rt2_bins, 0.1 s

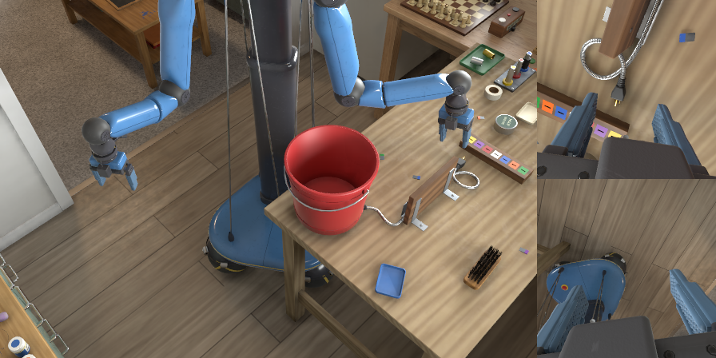R 457 -363 198, 0 0 -100, 0 -100 0, 94. L 65 636 156, 7 16 -99, -39 -90 -17, 64. Base. Camera 1354 363 1454, -61 -17 -77, -21 98 -5

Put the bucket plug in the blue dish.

0 128 128 128 128 128 128 0 121 134 117 124 128 127 81 128 128 128
